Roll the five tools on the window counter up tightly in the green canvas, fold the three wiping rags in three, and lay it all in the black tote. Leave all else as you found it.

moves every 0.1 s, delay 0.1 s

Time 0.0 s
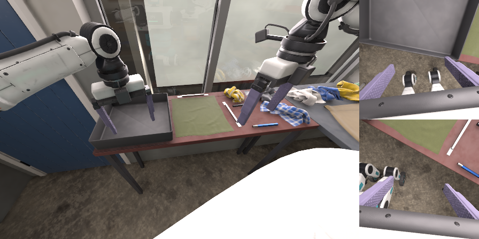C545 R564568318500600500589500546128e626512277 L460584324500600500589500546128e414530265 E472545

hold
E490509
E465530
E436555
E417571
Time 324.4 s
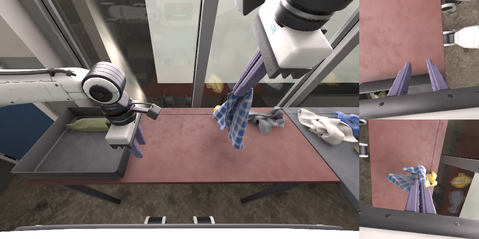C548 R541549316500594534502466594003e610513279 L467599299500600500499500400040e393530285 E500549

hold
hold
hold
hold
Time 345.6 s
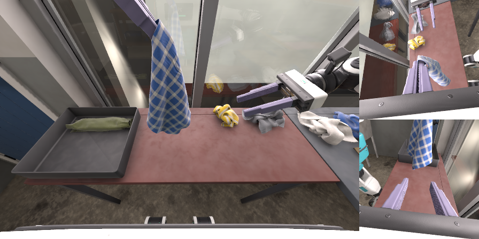C548 R552567321409542501501500600056e634542248 L492519321557579524507525403002e394502276 E500549

hold
hold
hold
hold
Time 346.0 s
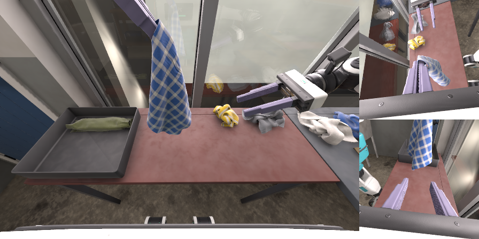C548 R552567321409542501501500600056e634542248 L492519321557579524507525403002e394502276 E500549

hold
hold
hold
hold
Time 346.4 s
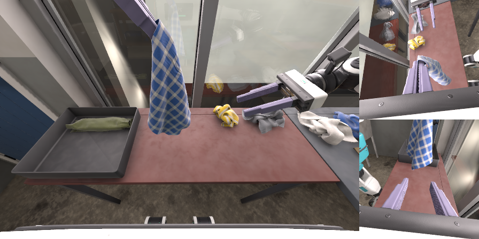C548 R552567321409542501501500600056e634542248 L492519321557579524507525403002e394502276 E500549

hold
hold
hold
R498500500 L501499500504505502500
R495501501 L502498500507511504500
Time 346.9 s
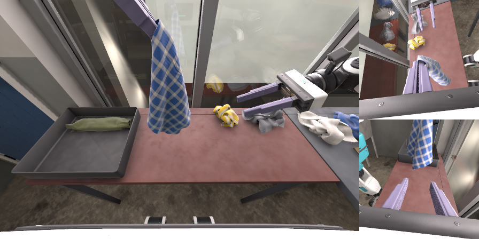C548 R552567321409542501501500600056e634542248 L492519321557579524507525403002e394502276 E500549

R494501501 L503498500509514505500
R494501501 L503498500509514505500e505498502
R494501501 L502498499509514505500
R494501501 L502497499510514505500
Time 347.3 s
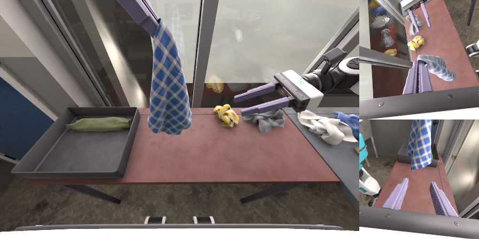C548 R549567321409542501501500600056e634542249 L493519321556580523487536408002e396501277 E500549

R495501501 L502498501510513505500
R495501501 L503498500509513505500
R494501501 L503497500509514505500
R494501501 L502498500509514505500
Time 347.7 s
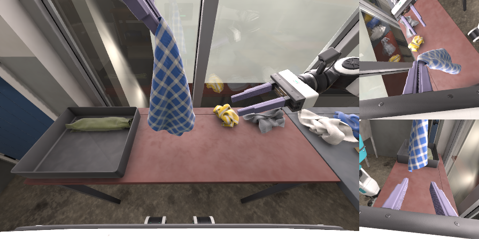C548 R547568322409542501501500600056e633543250 L494517321554581523465547419002e398501279 E500549

R494501501 L502498500509514505500
R495501501 L502498500509514505500e505496502
R495502502 L503498500509513505500
R494502501 L502497500509513505500
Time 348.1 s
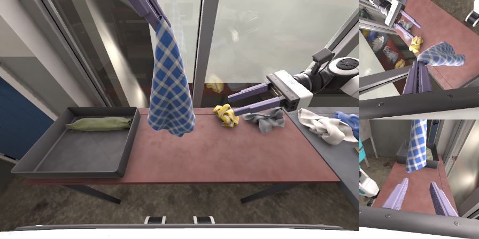C548 R544568322409542501501500600056e633543252 L495516321553582523445553435002e400501280 E500549

R494501501 L502498500509514505500
R494501501 L502498500509514505500
R494501501 L503498500509514505500
R495501501 L503497500509513505500
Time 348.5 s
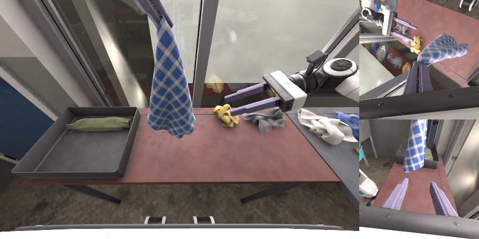C548 R542569323409542501501500600056e632544253 L496516321551583523430556456002e402501282 E500549

R495501501 L502497500509513505500
R495501501 L502498500509513505500
L501499500506508503500
hold
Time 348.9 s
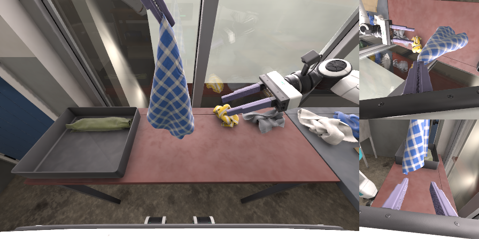C548 R539569323409542501501500600056e632544254 L497514321550583524419555479002e405500283 E500549

R500500500
hold
hold
hold
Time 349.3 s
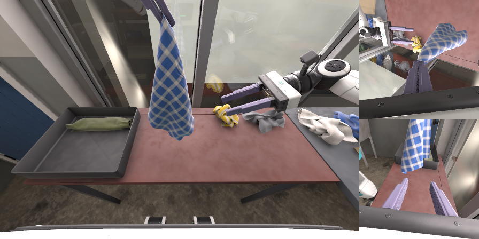C548 R539569323409542501501500600056e632544254 L497514321550583525418554482002e405500283 E500549

hold
hold
hold
hold
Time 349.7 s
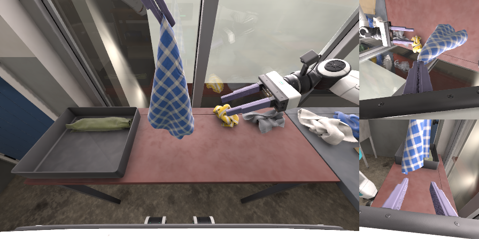C548 R539569323409542501501500600056e632544254 L497514321550583525418554482002e405500283 E500549

hold
hold
hold
hold
